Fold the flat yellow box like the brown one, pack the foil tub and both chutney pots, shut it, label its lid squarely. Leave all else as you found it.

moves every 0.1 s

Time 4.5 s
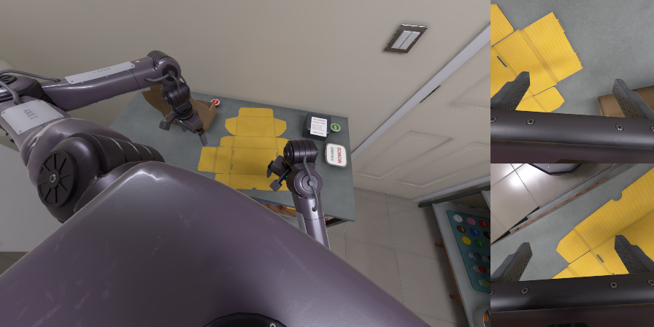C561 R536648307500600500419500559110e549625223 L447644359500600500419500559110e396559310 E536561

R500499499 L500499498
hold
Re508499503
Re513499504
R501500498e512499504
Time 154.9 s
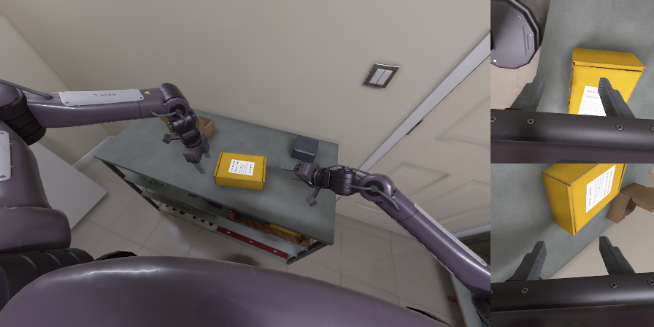C553 R543641344446561557430429509070e619597239 L460639351514599499512499599070e400544303 E509553

L500500499
hold
hold
hold
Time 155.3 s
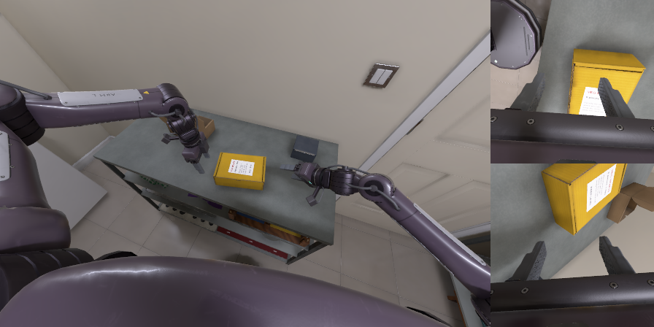C553 R543641344445561557430429509070e618597238 L459639351514599498513500599070e400544303 E509553

hold
hold
hold
hold
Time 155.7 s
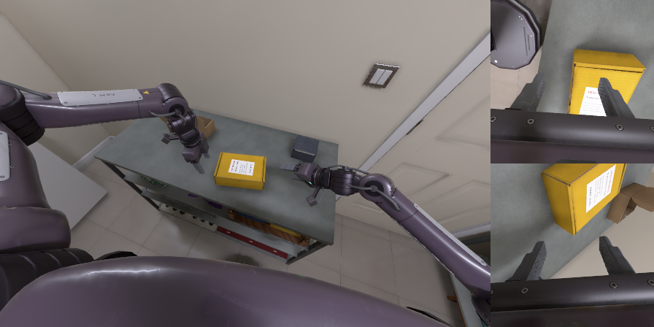C553 R543641344446561557430429509070e618597239 L460639351514599498513500599070e400544303 E509553

hold
hold
hold
hold
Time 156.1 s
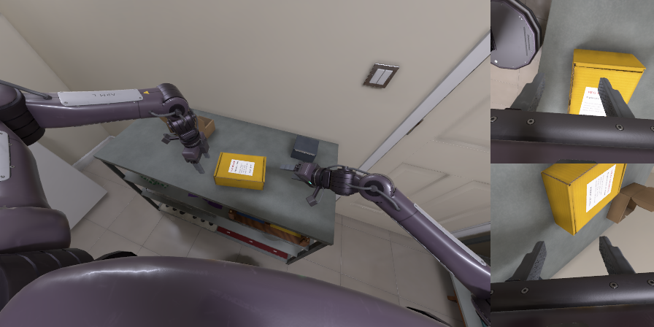C553 R543641344446561557430429509070e618597239 L460639351514599498513500599070e400544303 E509553

hold
hold
hold
hold
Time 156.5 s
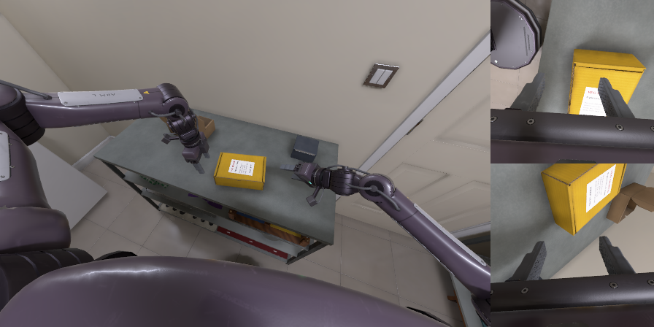C553 R543641344446561557430429509070e618597239 L460639351514599498513500599070e400544303 E509553

done
